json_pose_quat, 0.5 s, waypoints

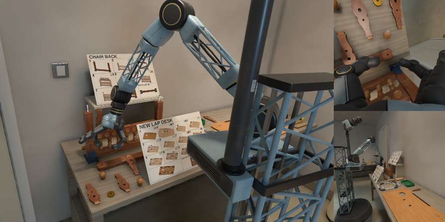R 505 504 877, -17 32 -93, 15 94 29, 46, tips 0 -36 158, 30 125 156, 0 34 160, -30 123 158. Base. Camera -518 640 1469, 85 -38 -35, -39 -92 6
{"arm": {"position": [0.505, 0.504, 0.877], "rotation": [0.095, -0.063, -0.981, -0.155], "gripper": 0.046, "thumb": [0.000, -0.036, 0.158], "index": [0.030, 0.125, 0.156], "middle": [0.000, 0.034, 0.160], "ring": [-0.030, 0.123, 0.158]}, "base": [0.000, 0.000, 0.000]}

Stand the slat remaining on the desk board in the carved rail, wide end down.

{"arm": {"position": [0.500, 0.420, 0.809], "rotation": [0.180, 0.050, -0.979, -0.077], "ring": [-0.030, 0.125, 0.157]}}
